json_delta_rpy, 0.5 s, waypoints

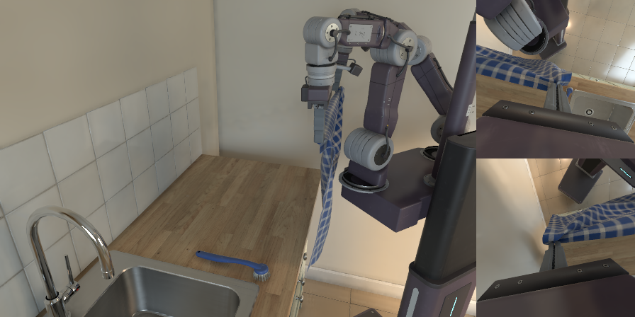R 450 -15 409, 13 2 -99, -70 71 -8, 2. L 53 384 408, 0 -8 -100, -70 71 -5, 2. Camera -604 945 744, 81 -40 -43, -45 -89 -1

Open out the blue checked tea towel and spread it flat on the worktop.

{"right": {"position": {"x": 0.1, "y": -0.3, "z": 13.3}, "rotation": {"roll": 0.0, "pitch": -0.2, "yaw": 0.3}}, "left": {"position": {"x": -0.6, "y": 0.5, "z": 14.0}, "rotation": {"roll": 0.3, "pitch": -0.1, "yaw": 0.0}, "grip": 0.05}}
